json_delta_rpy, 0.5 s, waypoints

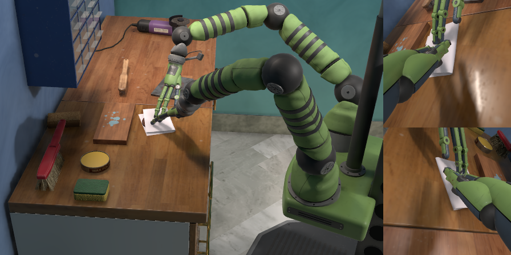R 654 46 879, 0 -7 -100, -3 100 -7, 31, tips 63 122 85, 27 163 112, 4 172 121. L 523 254 873, -6 2 -100, -93 36 7, 32, tips 63 -122 85, 27 -162 112, 4 -175 118. Camera -196 1643 1921, 37 -76 -54, -89 -45 2

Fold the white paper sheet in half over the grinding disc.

{"right": {"position": {"x": -18.1, "y": 79.5, "z": 3.8}, "rotation": {"roll": -0.2, "pitch": -0.2, "yaw": 0.8}, "thumb": {"thumb_x": 0.2, "thumb_y": -0.1, "thumb_z": 0.0}, "index": {"index_x": 0.1, "index_y": 0.1, "index_z": -0.1}, "middle": {"middle_x": 0.2, "middle_y": -0.8, "middle_z": 0.1}}, "left": {"position": {"x": -0.3, "y": 0.3, "z": -1.0}, "rotation": {"roll": 0.0, "pitch": 0.1, "yaw": 0.0}, "grip": 0.26, "thumb": {"thumb_x": 0.1, "thumb_y": 0.0, "thumb_z": 0.0}, "index": {"index_x": -0.1, "index_y": 0.0, "index_z": -0.5}, "middle": {"middle_x": 0.3, "middle_y": 1.2, "middle_z": 1.2}}}
